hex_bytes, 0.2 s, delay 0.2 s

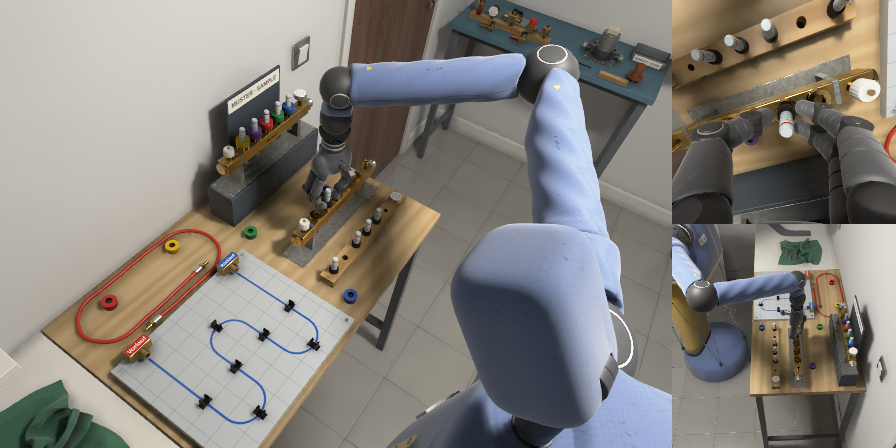R 70 984 968, 1 100 0, -83 1 -56, 27, tips 0 -26 176, 15 24 178, -15 24 178. Camera 1118, 7 75 66, 100 -9 0

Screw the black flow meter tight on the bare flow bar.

7F97FD8027FB7FB373D1A800800800800800800800800800
